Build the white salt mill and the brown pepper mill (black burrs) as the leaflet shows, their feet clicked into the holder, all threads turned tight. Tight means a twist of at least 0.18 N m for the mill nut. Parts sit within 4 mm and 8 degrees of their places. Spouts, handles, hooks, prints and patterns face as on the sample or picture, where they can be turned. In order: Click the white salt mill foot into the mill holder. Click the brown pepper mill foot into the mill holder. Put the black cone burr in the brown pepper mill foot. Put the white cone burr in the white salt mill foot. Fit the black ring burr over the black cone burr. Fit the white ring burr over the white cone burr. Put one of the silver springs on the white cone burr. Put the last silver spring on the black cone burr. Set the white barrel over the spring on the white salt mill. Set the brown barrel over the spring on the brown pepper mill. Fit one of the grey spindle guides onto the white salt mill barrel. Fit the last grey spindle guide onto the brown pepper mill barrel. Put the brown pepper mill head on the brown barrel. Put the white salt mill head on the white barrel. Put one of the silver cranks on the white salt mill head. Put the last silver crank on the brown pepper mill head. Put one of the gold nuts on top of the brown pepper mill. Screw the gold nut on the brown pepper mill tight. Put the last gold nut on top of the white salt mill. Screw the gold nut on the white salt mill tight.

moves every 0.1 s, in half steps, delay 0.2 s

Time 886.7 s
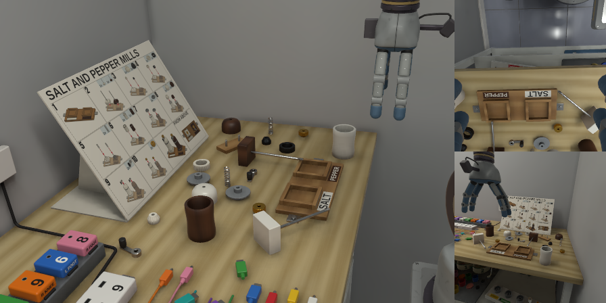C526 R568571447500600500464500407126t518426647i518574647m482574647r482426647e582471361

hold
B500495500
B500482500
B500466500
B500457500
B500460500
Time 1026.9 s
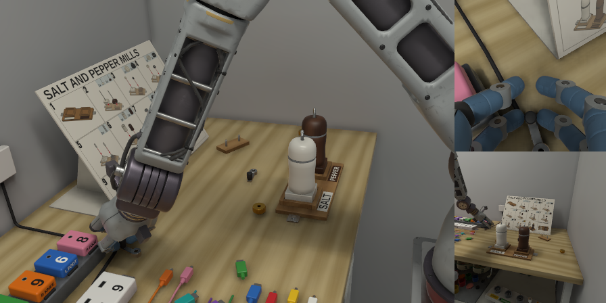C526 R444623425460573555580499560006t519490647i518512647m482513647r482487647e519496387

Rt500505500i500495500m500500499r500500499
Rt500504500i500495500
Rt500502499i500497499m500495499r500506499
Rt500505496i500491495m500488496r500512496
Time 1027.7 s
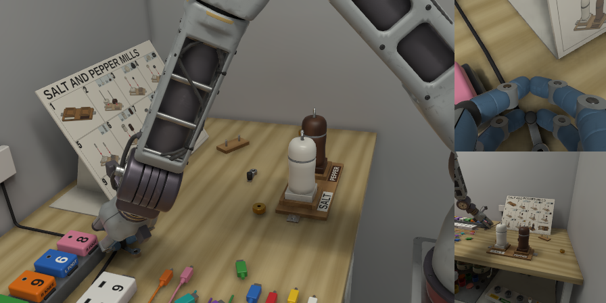C526 R444623425460573555580499560000t519494646i518507646m482513647r482488647e519496387

R504466501500506500500
R525442508500524500500
R549428519500544500500
R570426524500560500500
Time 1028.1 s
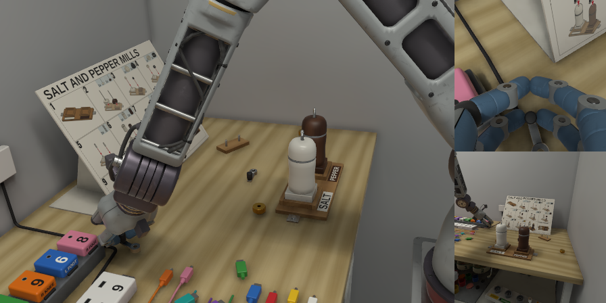C526 R445617426464573558584499554000t519494646i518507646m482513647r482488647e523493386

R580436525500568500500
R583446524500570500500
R583452524501572498500
R578456525501572498500
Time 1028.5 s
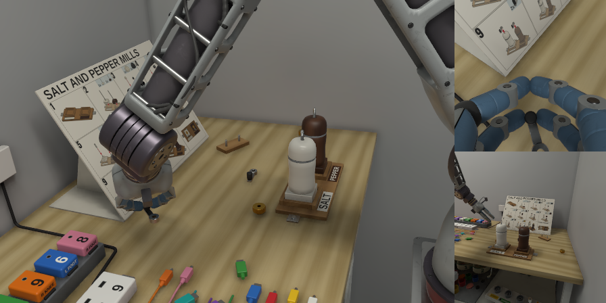C526 R461603431491573567599500513000t519494646i518507646m482513647r482488647e531487385

R576460524501572498500
R576464526501572498500
R574466525501572498500
R574466525500572500500
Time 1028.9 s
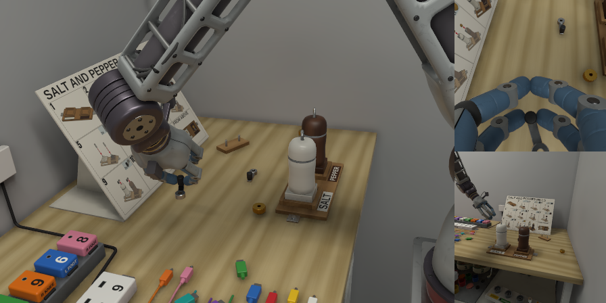C526 R478595435524573563594499465000t519494646i518507646m482513647r482488647e533486388

R574468525500572500500
R574470525501572498500
R574472523501572498500
R574470523501572498500
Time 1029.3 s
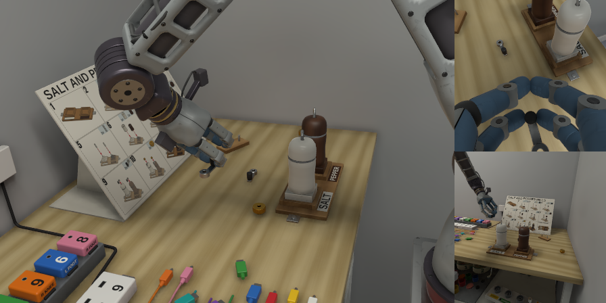C526 R494588440552574544565499424000t519494646i518507646m482513647r482488647e535486395

R576472524501570498500
R578474527501570498500
R581474528500570500500
R586474527500570500500
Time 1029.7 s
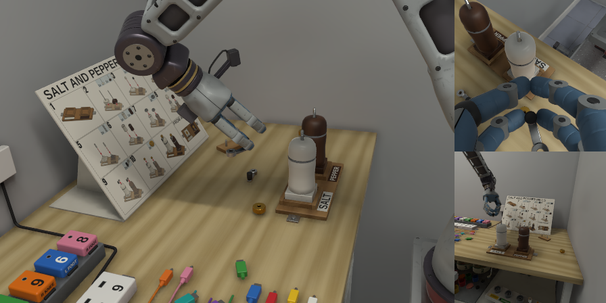C526 R510583444567573514521499402000t519494646i518507646m482513647r482488647e540485403

R590476529500570500500
R597480531501570498500
R603486533499566497500
R584500527498552499500
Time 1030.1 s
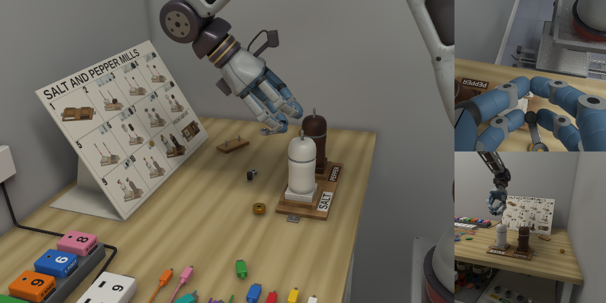C526 R528578448565573480471499404000t519494646i518507646m482513647r482488647e551482411

R555514519500536500500
R526516509
R512508502501506498500
R500502500
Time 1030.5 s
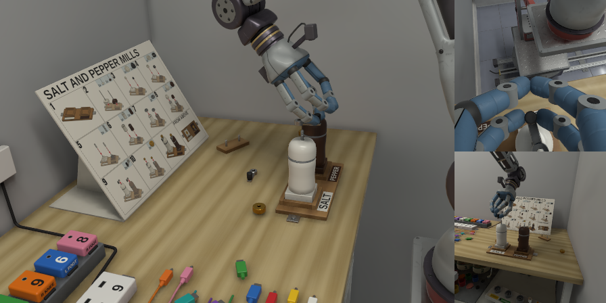C526 R541579452557573462446499416000t519494646i518507646m482513647r482488647e557481416

hold
hold
hold
R500508500501496503500
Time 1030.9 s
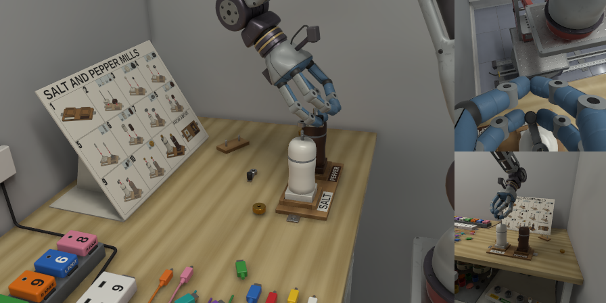C526 R541579452557573462446499416000t519494646i518507646m482513647r482488647e557482417

R502516501501494504500
R503520499
R502518501500498500500
R500510500
hold
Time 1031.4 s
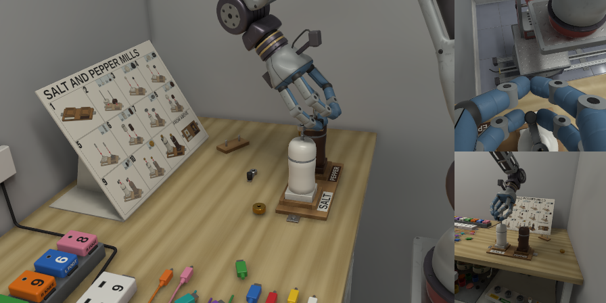C526 R541582452557574464448498415000t519494646i518507646m482513647r482488647e557482417

hold
hold
R500514500
R500528500i500497499
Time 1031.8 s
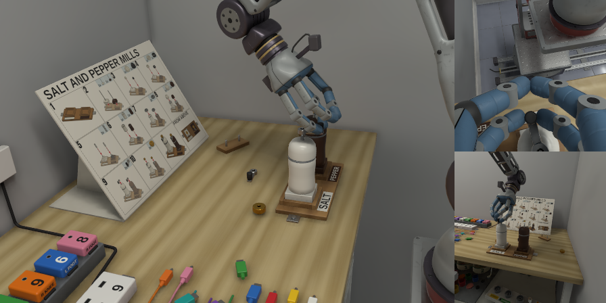C526 R541583452557574464448499415000t519494646i518507646m482513647r482488647e557482417

R500524500t500499500i500501500m500497499r500503499
Rt500492500i500507500m500503499r500497499
Rt500487501i500512501m500506500r500494500
Rm500507500r500493500
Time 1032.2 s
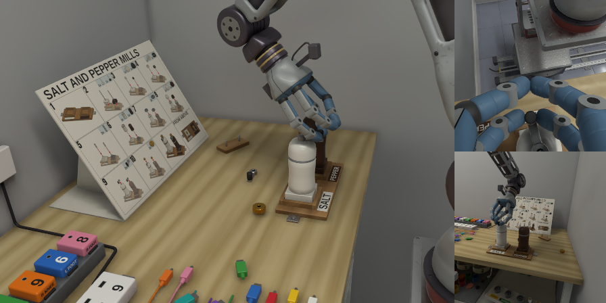C526 R541587452557574464448499415004t519490646i518510646m482514646r482486646e555483419

Rt500493500
Rr500497500
Rm500501500
hold
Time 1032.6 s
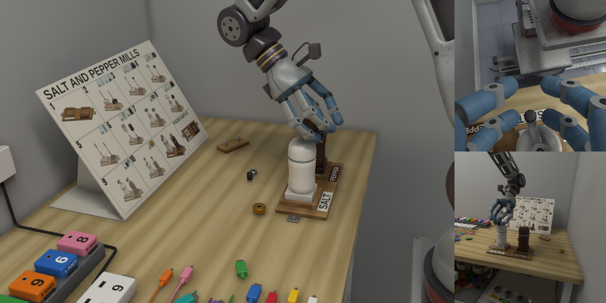C526 R541587452557574464448499415023t519480646i518519647m482520647r482480647e555483419

hold
R497476501500504500500t500501500i500498499m500498499r500502499
R492454506501512503500t500504499i500492498m500493498r500507498
R477450518503520503500t500501500i500499500m500499500r500501500
R462468531503530503500t500502499i500496499m500497499r500503499
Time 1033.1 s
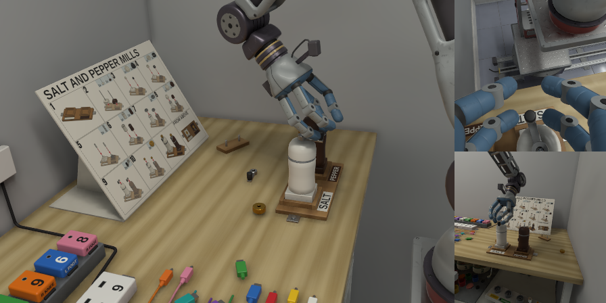C526 R540583452556574463445499416020t519481646i518517646m482518646r482482646e557482417

R440496545504544506500t500499501i500503501m500502501r500498501
R428518556506556506500
R423540558506564506500
R429552554509566505500i500502500
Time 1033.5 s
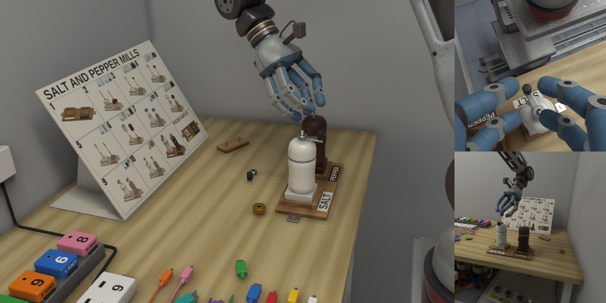C526 R529580460541577451424499435019t519482647i518516646m482517646r482483646e554486425

R435560548511568506500
R441568543511568504500
R445578538511568504500
R448588535512566502500
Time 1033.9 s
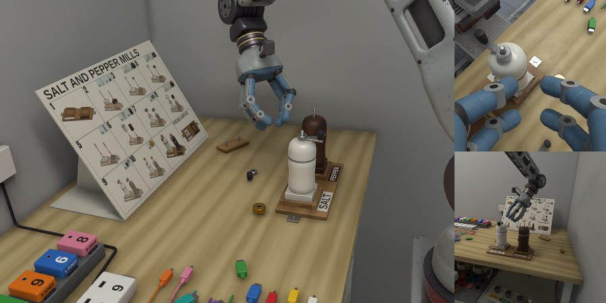C526 R515592470513581444403500476021t519482647i518518646m482518646r482482646e552494437

R459594528511560499500
R468596521509554499500
R482576511508538501500
R492548506506522500500
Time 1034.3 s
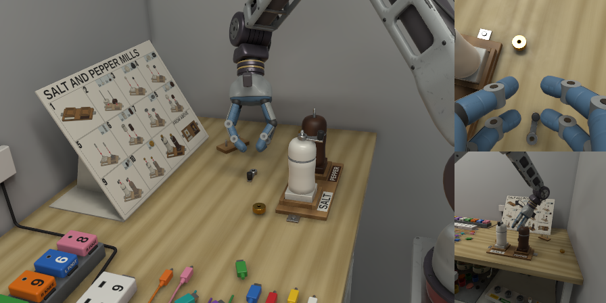C526 R505610476491585448402501518021t519482647i518518646m482518646r482482646e550500444

R499522502
R500508500
hold
hold
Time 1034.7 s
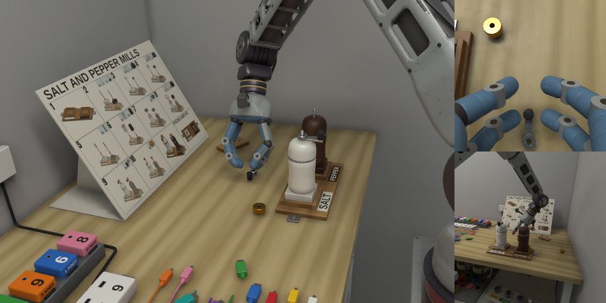C526 R504617477486586452404500528021t519482647i518518646m482518646r482482646e550501446

R503516499
R503530497
R503534497
R501524498t500502500i500499500m500499500r500501500
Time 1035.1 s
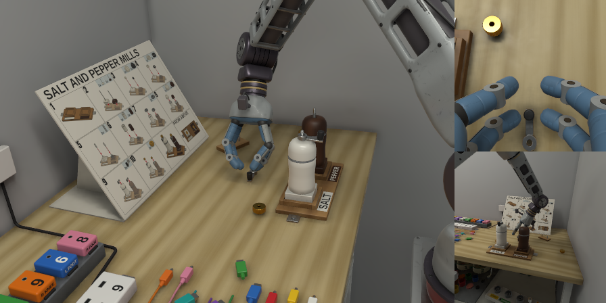C526 R504620477486586452404500528021t519482647i518518646m482518646r482482646e549502447

R500514500t500506500i500495500m500495500r500504500
R500506500
Rt500506500m500495500r500504500
Rt500506500i500495500m500495500r500504500
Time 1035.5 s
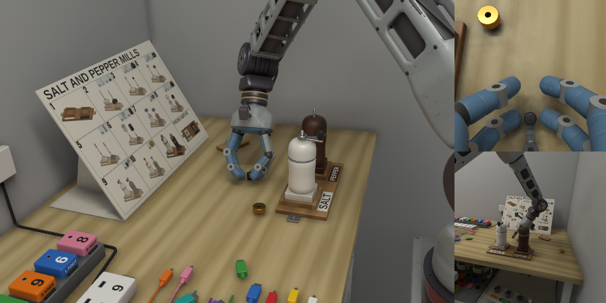C526 R504623477486586452404500528013t519486647i518515646m482515647r482485646e549504448

Rt500506500i500495500m500495500r500505500
Rt500506500m500500499r500499500
R500502500t500505500i500495500m500501500r500499500
Ri500495500
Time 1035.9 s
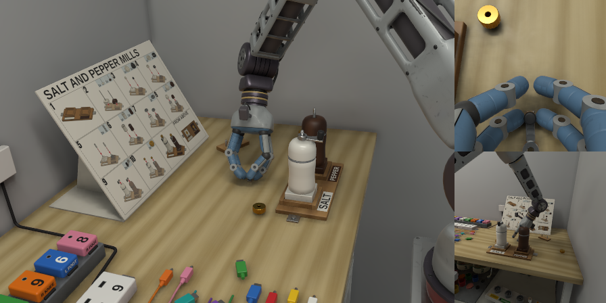C526 R504623477486586452404500528001t519493647i518510647m482513647r482486647e549504448

Ri500495500
Rt500504498i500495498m500495498r500506498
Rt500505498i500494497m500493498r500507498
Rt500506498m500493498r500507498
R500496500t500505498
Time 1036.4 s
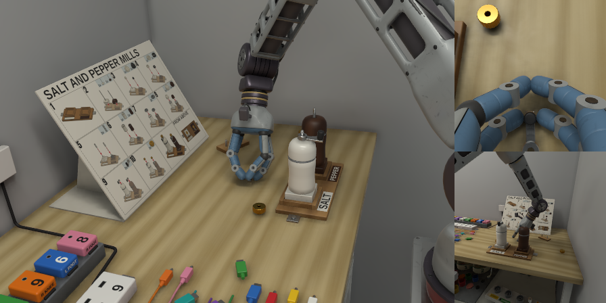C526 R504624477486586452404500528000t519495647i518508647m482513647r482486647e549504448

R500482500501498503500m500494498
R502462501503492503500
R509436499511474506500i500495498
R518418498518454508500
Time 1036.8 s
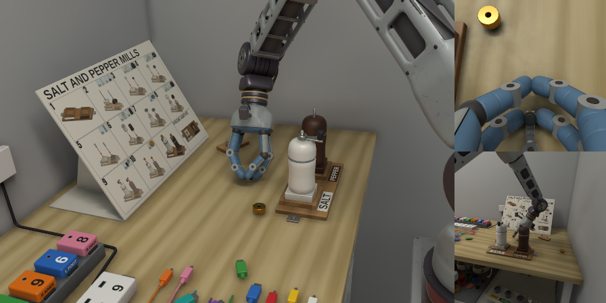C526 R505620477486587452403499526000t519496647i518508647m482512647r482487647e550502446

R529410495523442508500t500503498
R537418498521438505500
R545424498518436502500
R549432500515436501500
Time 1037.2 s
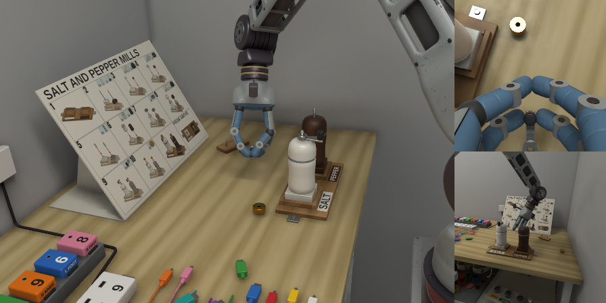C526 R509605477495592460400492495000t519496647i518508647m482512647r482487647e554492435

R554436502513436498500i500496498
R558440503511434493500
R566442506508434490500
R570446505505436487500i500496498
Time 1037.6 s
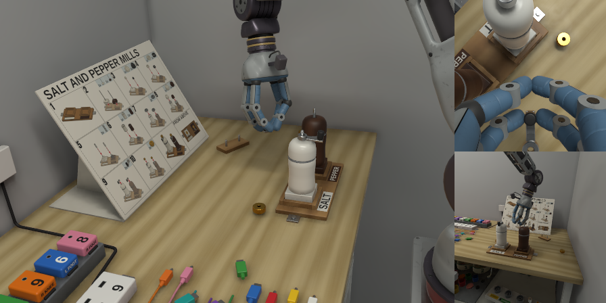C526 R520592477510595472413495451000t519496647i518508647m482512647r482487647e560484425

R580448508501436484500
R586454508498438480500t500503498
R594468509493446478500
R590484508486456478500
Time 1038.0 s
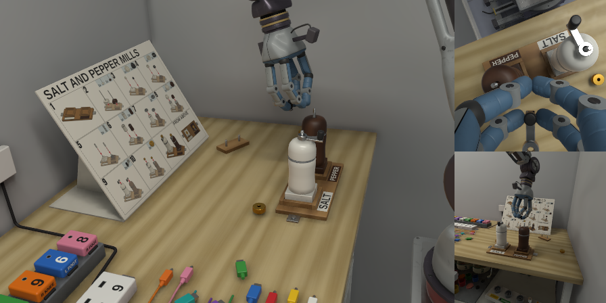C526 R535580479529594484444503417000t519496647i518508646m482512647r482487647e565480417

R565506507486468480500
R534522505486480485500
R512520502492490491500t500503499
hold
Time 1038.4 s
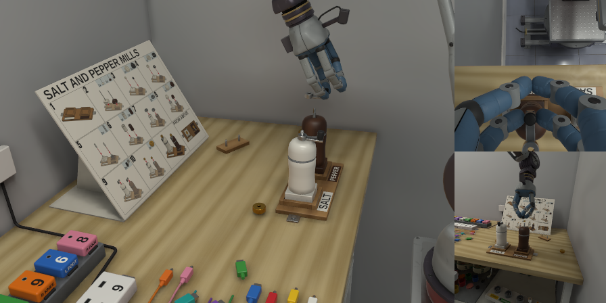C526 R552578480545588487470501405000t519496646i518508646m482512647r482487647e566480418

Rt500502499
Ri500497498
R500502500
R500508500499500502500
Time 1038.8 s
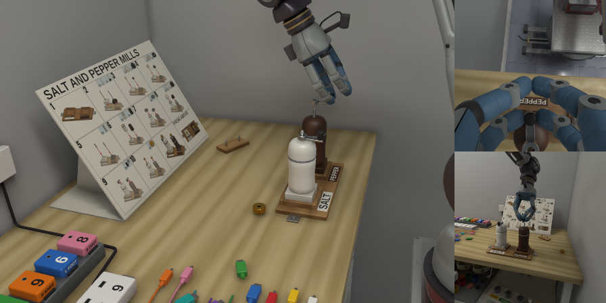C526 R553580480548587486473499404000t519495646i518508646m482512647r482487647e566480418

R503516499500498506500
R503520499
R500518500501500503500
R497512501
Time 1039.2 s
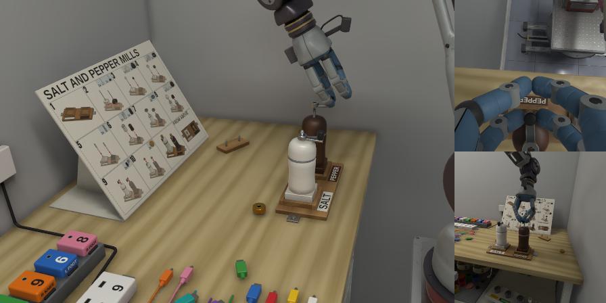C526 R553583480546588486474499404000t519496646i518509646m482512647r482487647e566480419

hold
hold
R500514500
R500528500
R500524500t500498500i500501500m500497499r500503499
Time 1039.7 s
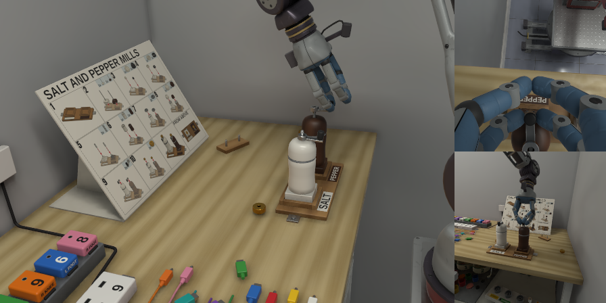C526 R553584480546588486473499404000t519496646i518509646m482512647r482487647e565480419

Rt500489500i500508500m500503499r500498499
Rt500484500i500512501m500507500r500494500
R500500500i500511501m500507500r500494500
hold
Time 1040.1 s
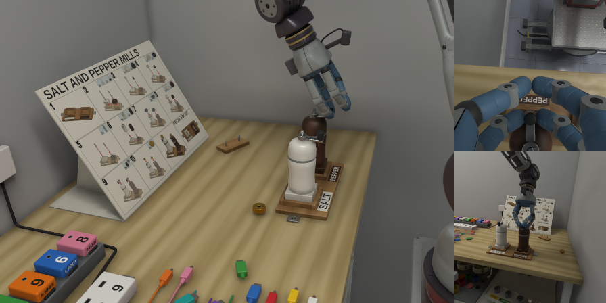C526 R553588480546588486473499404012t519487646i518514646m482514646r482485646e565481421

hold
Ri500501500
hold
Rt500501501i500499500
hold
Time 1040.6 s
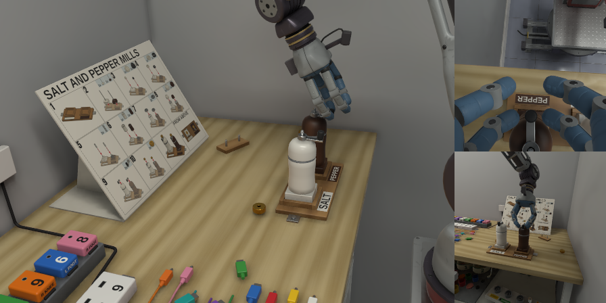C526 R553588480546588486473499404024t519480647i518520647m482520647r482480647e565481421

Rt500501500
hold
R500496500t500499500i500501500m500501500r500499500
R499478502501500503500t500496500i500504500m500504500r500496500
R499460508501498503500
R495460526502496505500
R488480549501496509500r500498500
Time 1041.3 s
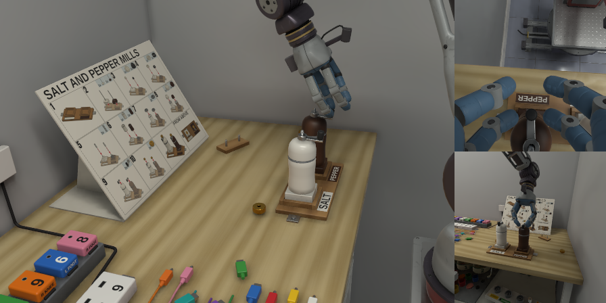C526 R552584481545589487474499404030t519477647i518522647m482522647r482478647e566480419

R482506578502494513500
R478532600504490518500
R476550608505486523500
R476558606506486525500
